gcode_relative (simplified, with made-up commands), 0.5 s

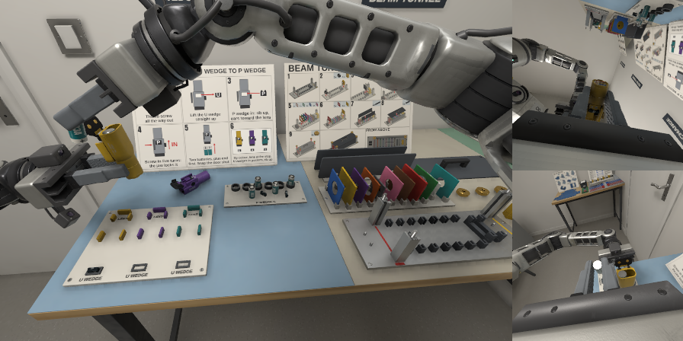R 391 172 299, 1 88 -47, 100 -2 0, 15. L 441 175 193, -1 -99 12, 100 -1 0, 28. Base. Camera 127 -9 396, 80 -9 -59, -11 -99 0

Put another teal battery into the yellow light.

T1 G91 G1 X0.8 Y1.4 Z-1.7 A0.0 B-0.4 C0.1 S0.0
T2 G91 G1 X0.0 Y0.0 Z0.0 A0.0 B0.0 C0.0 S0.0
